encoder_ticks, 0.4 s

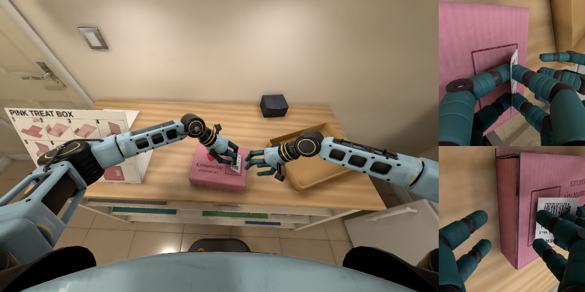R joints 60 66 -86 116 92 -46 -41, 411 -137 78, 8 57 -82, 12 81 57, 49, tips 19 -33 131, 19 32 131, -19 32 131, -19 -32 131. L joints 61 28 -81 92 -88 55 -47, 439 -56 91, -10 -63 -77, -12 -76 64, 0, tips 19 5 130, 19 -5 130, -19 -5 131, -19 5 131. Torso joints 787. Base. Head 0 54. Camera 127 -1 617, 58 0 -81, 0 -100 0
2735,2799,1071,3366,3091,1527,1577,49,19,-33,131,19,32,131,-19,32,131,-19,-32,131,2744,2369,1127,3091,1051,2674,1518,0,19,5,130,19,-5,130,-19,-5,131,-19,5,131,787,0,0,2048,2049,2667

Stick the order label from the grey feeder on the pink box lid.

2733,2802,1071,3369,3091,1530,1578,49,19,-33,131,19,33,131,-19,32,131,-19,-33,131,2729,2369,1122,3076,1049,2663,1498,0,19,-16,117,19,26,106,-19,29,103,-19,-29,103,787,0,0,2048,2049,2667
